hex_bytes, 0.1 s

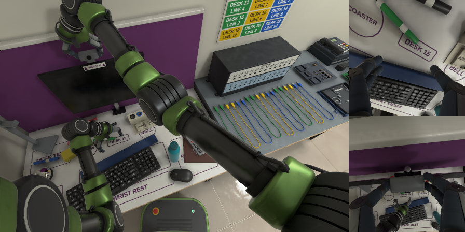R -339 396 547, -13 92 37, 94 0 34, 64, tips 0 -40 145, 12 41 147, -12 41 147. L -324 768 337, 0 100 0, 72 0 70, 100, tips 0 60 146, 12 -58 146, -12 -58 146. Base. Head 0 57. Camera 1597, 0 84 54, 100 0 0

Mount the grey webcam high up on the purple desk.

8008008008008008009AF80080080080080080080080080080080080080080080033F800800800800800800800800800800800800800800
